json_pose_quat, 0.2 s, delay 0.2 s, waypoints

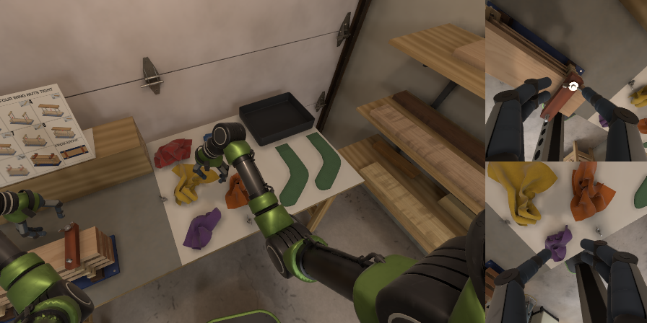R 598 6 261, 0 0 -100, -25 -97 0, 44, tips 0 -31 146, 12 30 147, -12 30 147. L 518 531 262, 0 0 -100, 70 -71 0, 47, tips 0 33 146, 12 -30 147, -12 -31 146. Base. Camera 108 -11 977, 60 -11 -79, -18 -98 0
{"right": {"position": [0.598, 0.006, 0.261], "rotation": [0.001, 0.992, -0.128, 0.003], "gripper": 0.044, "thumb": [0.000, -0.031, 0.146], "index": [0.012, 0.030, 0.147], "middle": [-0.012, 0.030, 0.147]}, "left": {"position": [0.518, 0.531, 0.262], "rotation": [0.001, 0.926, 0.379, 0.001], "gripper": 0.047, "thumb": [0.000, 0.033, 0.146], "index": [0.012, -0.030, 0.147], "middle": [-0.012, -0.031, 0.146]}, "base": [0.000, 0.000, 0.000]}

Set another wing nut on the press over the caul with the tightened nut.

{"right": {"position": [0.597, 0.001, 0.253], "rotation": [0.001, 0.992, -0.128, -0.001], "gripper": 0.043, "thumb": [0.000, -0.030, 0.146], "index": [0.012, 0.029, 0.147], "middle": [-0.012, 0.028, 0.147]}, "left": {"position": [0.518, 0.531, 0.261], "rotation": [0.001, 0.926, 0.378, 0.000], "gripper": 0.046, "index": [0.012, -0.031, 0.147]}}
